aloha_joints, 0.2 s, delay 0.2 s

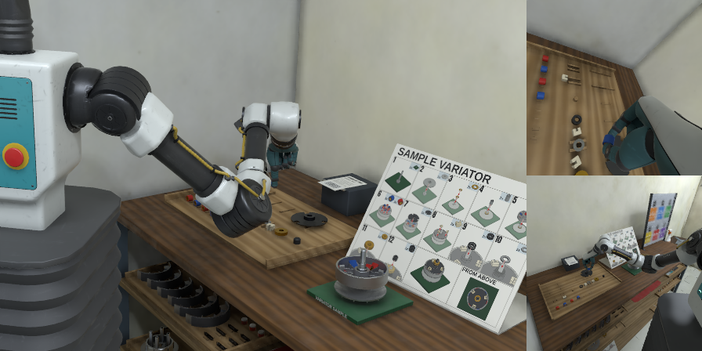R joints 21 40 99 42 -78 -1, 527 -418 135, 4 0 -100, 99 13 4, 3, tips 15 33 124, 16 57 125, 6 45 63, -10 43 56, -22 42 51. Torso joints 398. Base. Camera -1270 -608 761, 94 11 -32, 13 -99 4
[0.363, 0.690, 1.728, 0.736, -1.354, -0.022, 0.03, 0.015, 0.033, 0.124, 0.016, 0.057, 0.125, 0.006, 0.045, 0.063, -0.010, 0.043, 0.056, -0.022, 0.042, 0.051, 0.398, 0.000, 0.000, 0.000]

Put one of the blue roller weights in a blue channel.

[0.555, 0.746, 1.505, 0.986, -1.473, -0.402, 0.00, 0.017, 0.045, 0.121, 0.018, 0.046, 0.122, 0.006, 0.044, 0.063, -0.010, 0.044, 0.056, -0.022, 0.042, 0.051, 0.398, 0.000, 0.000, 0.000]
